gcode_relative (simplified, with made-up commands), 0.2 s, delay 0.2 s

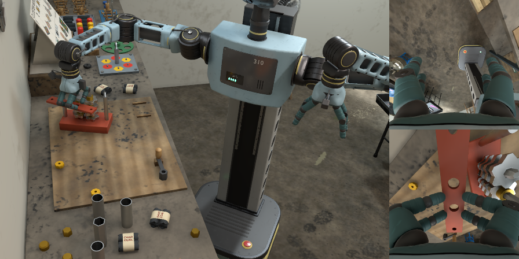R 392 -548 162, 0 1 -100, -100 -5 0, 24, tips 19 -20 108, 19 20 109, -19 20 108, -19 -20 109. L 377 293 364, 0 0 -100, 0 -100 0, 112, tips 19 66 131, 19 -66 131, -19 -66 131, -19 66 131. Base. Camera 1447 324 1051, -75 -29 -59, -40 92 6

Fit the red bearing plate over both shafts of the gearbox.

T1 G91 G1 X-14.0 Y-10.4 Z11.4 A-0.1 B-0.4 C4.6 S8.9
